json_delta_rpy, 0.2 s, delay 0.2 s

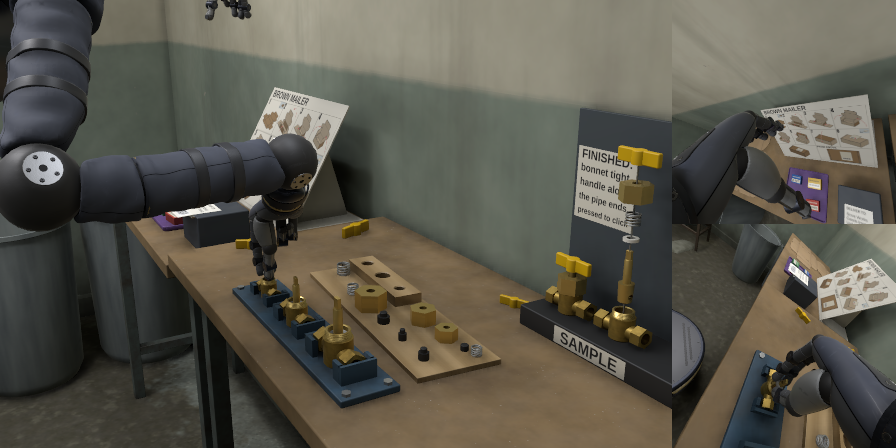R 222 -405 58, 4 4 -100, 69 72 6, 6, tips 15 35 124, 24 54 125, 6 57 126, -10 42 58, -21 41 53. L 580 -94 427, 0 0 -100, -100 0 0, 96, tips 15 12 123, 21 -106 124, 4 -106 125, -13 -107 122, -28 -104 102. Base. Camera -624 -1000 448, 83 47 -30, 48 -88 -3

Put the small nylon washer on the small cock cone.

{"right": {"grip": 0.00}}
